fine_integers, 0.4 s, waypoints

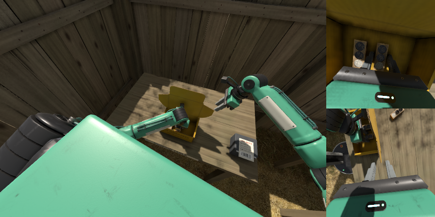R 623 -11 1033, -5 37 -93, 99 16 1, 30. L 524 147 823, 25 3 -97, 14 -99 1, 42. Base. Camera 120 38 1567, 51 30 -80, 51 -86 0
62328,-1119,103333,-18381,-21556,-3695,2990,52378,14659,82281,-30984,-2228,-3919,4194,0,0,0

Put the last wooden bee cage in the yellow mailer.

62329,-1125,103337,-18386,-21561,-3685,2990,52457,14673,84242,-30976,-2220,-3927,4194,4,0,0
